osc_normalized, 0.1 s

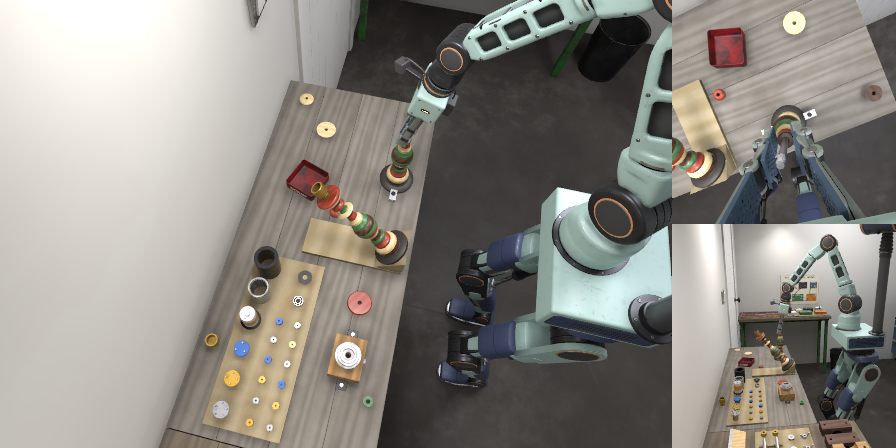R 424 -198 201, 21 -2 -98, -13 -99 0, 21. Base. Camera 443 466 1077, 9 -42 -91, -97 -23 1

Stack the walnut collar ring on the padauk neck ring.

[0.000, 0.000, 0.000, 0.000, 0.000, 0.000, 0.51, 0.000, 0.000, 0.000]
